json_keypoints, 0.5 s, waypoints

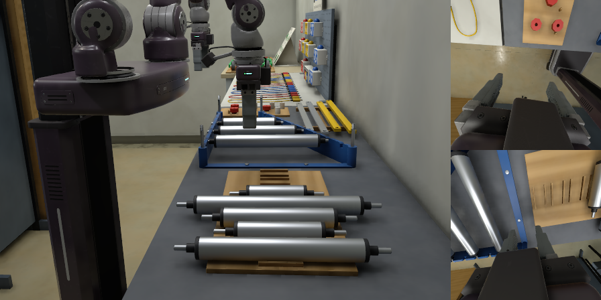R 345 -113 116, 0 1 -100, 12 -99 -1, 40. L 68 547 170, 0 0 -100, 0 -100 0, 94. Base. Camera 489 -1042 325, -20 94 -28, 98 20 -3
{"right": {"points": [345.1, -114.4, 236.4, 341.6, -83.4, 116.7, 348.9, -143.1, 116.2]}, "left": {"points": [67.7, 547.2, 289.7, 67.7, 489.8, 169.9, 67.7, 603.8, 169.5]}, "base": [0.0, 0.0, 0.000]}

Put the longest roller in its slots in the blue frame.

{"right": {"points": [357.2, -303.9, 229.3, 353.7, -274.6, 109.2, 360.9, -334.3, 109.5]}, "left": {"points": [68.0, 546.9, 289.8, 67.9, 489.7, 169.9, 67.9, 603.7, 169.7]}, "base": [-0.1, 0.0, 0.000]}
